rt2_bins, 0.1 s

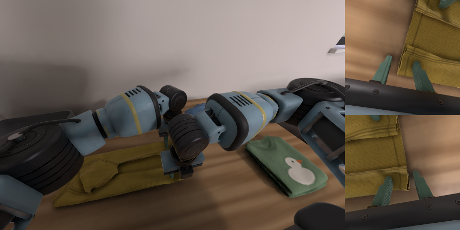R 414 -95 776, 11 1 -99, -1 -100 -1, 42. L 532 -107 776, -8 1 -100, 1 100 1, 43. Base. Head -16 38. Camera 241 -23 1167, 76 -21 -62, -27 -96 0

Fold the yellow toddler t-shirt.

0 128 128 128 128 128 128 156 128 128 128 128 128 128 155 128 128 128 128 128
